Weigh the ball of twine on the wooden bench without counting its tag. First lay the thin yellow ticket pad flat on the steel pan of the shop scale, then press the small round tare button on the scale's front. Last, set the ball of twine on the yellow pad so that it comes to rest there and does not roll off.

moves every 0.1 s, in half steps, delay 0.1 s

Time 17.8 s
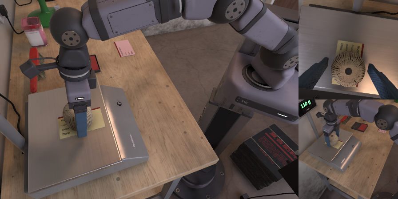C552 R456617326485599495464500593104e540540349

R531406512
R543408516
R552414520
R558426523
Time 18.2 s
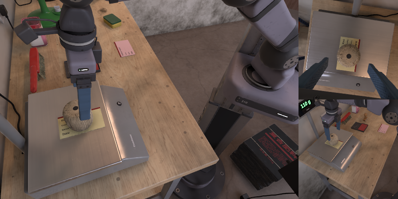C552 R462599328485599494464500593104e546532351

R558440523
R537466515
hold
R500502500
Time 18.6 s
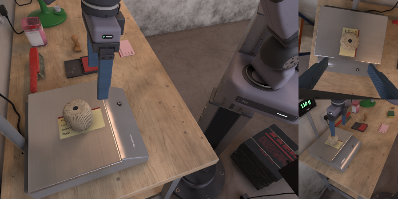C552 R473587332484599494464500593104e557522354

hold
hold
hold
hold
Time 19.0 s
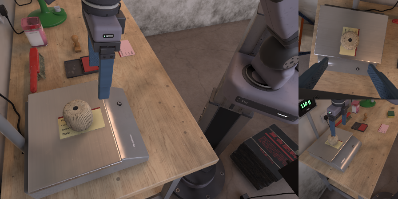C552 R473587332485599495464500593104e557522354

hold
hold
hold
hold
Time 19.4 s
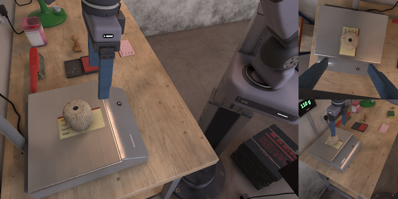C552 R473587332485599495464500593104e557522354

hold
hold
hold
hold
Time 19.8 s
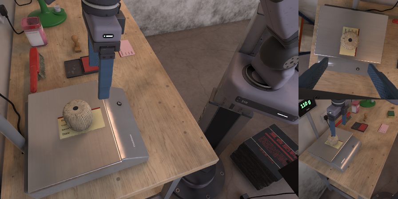C552 R473587332485599495464500593104e557522354

hold
hold
hold
hold
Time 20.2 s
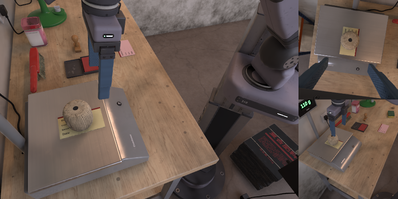C552 R473587332485599495464500593104e557522354

done
